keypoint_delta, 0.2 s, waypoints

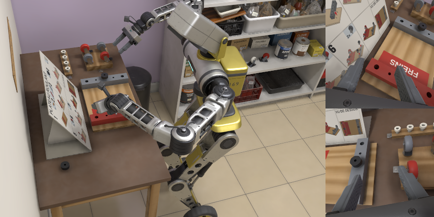R -133 1190 1652, -69 62 -38, -48 0 88, 62. L -171 1165 1205, -44 64 62, 81 0 58, 55. Base. Camera 2169, 6 70 72, 100 -8 0

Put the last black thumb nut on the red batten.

R500500500500499500500499500 L504508455474500494482500471 B500500500
